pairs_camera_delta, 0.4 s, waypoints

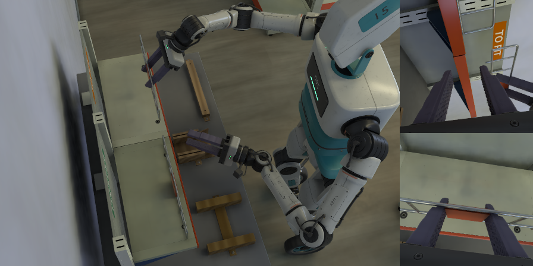R -183 -198 1547, -62 53 58, -25 -83 50, 60. L -32 17 1541, -95 -32 8, 11 -54 -83, 46. Base. Camera 2341, 2 -52 -85

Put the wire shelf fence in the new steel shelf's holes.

R: position x=-1 y=+3 z=+3 grip=-10 | L: position x=+0 y=+1 z=+2 rotation rx=+0.0 ry=+0.1 rz=-0.1 | base forward=+0 left=+0 turn_left=+0.0
